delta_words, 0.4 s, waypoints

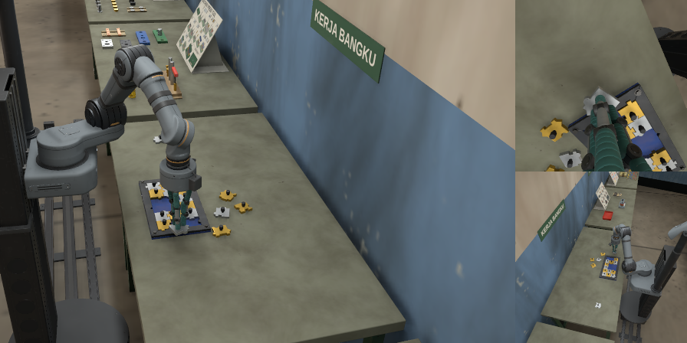R -166 1007 1354, 0 100 0, -90 0 -44, 12. Base. Camera 1074, 3 52 86, 100 -6 0

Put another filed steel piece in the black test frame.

R left 3 away 37 ccw 36 close 12 B500500500
